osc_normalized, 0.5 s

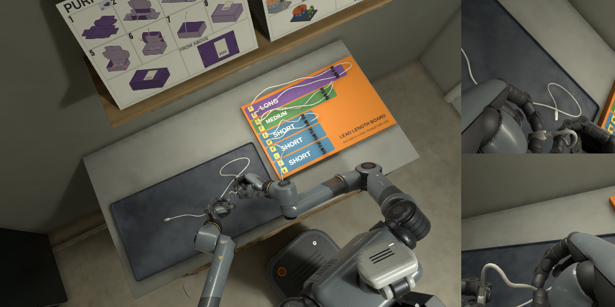R 518 93 135, 16 76 -63, 90 -38 -23, 0, tips 17 39 107, 24 50 109, 6 45 63, -14 43 56. L 501 135 168, -4 -90 -43, -65 -30 70, 0, tips 16 -35 107, 25 -55 108, 6 -44 68, -13 -40 59. Base. Camera 286 218 1508, 25 -14 -96, -63 -77 -5

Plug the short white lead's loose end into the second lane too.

[0.016, -0.033, 0.104, -0.116, -0.018, 0.055, 0.99, 0.000, 0.000, 0.000, 0.000, 0.000, 0.000, 0.000, 0.000, 0.000, 0.000, 0.000, 0.000, 0.044, 0.082, 0.013, 0.233, -0.172, -0.182, 1.00, 0.004, -0.006, -0.004, 0.000, 0.000, 0.000, 0.000, -0.003, -0.016, -0.001, -0.006, -0.007, 0.000, 0.000, 0.000]
